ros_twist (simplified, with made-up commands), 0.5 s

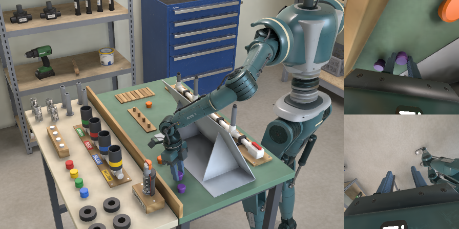R 269 -380 151, -1 0 -100, -96 27 1, 50. L 84 641 18, -20 -5 -98, 26 -97 -1, 30. Base. Camera -743 1464 997, 62 -59 -52, -69 -73 1

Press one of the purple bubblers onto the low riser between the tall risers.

right_twist: {linear: {x: 0.000, y: 0.000, z: 0.000}, angular: {x: 0.00, y: 0.00, z: 0.00}}
right_gripper: {position: 0.050}
left_twist: {linear: {x: 0.052, y: -0.001, z: 0.174}, angular: {x: -0.01, y: 0.00, z: -0.10}}
left_gripper: {position: 0.000}
cmd_vel: {linear: {x: 0.000, y: 0.000}, angular: {z: 0.000}}
